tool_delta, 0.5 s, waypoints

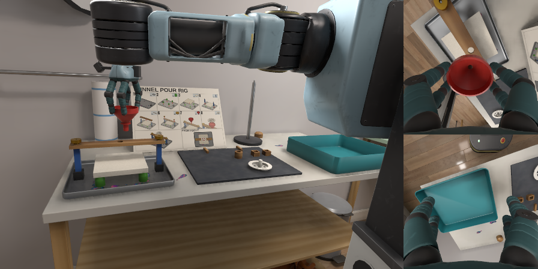R 573 49 847, 0 100 0, -100 0 -3, 112, tips 19 -66 131, 19 66 131, -19 66 131, -19 -66 131. L -223 114 683, 0 100 0, 18 0 98, 60, tips 19 37 131, 19 -39 131, -19 -40 131, -19 38 131. Base. Camera 338, 1 26 97, 100 -6 0

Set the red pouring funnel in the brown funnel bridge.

R500500500500500500500 L521501538500500500485t500486498i500521497m500522497r500480497 B500500500
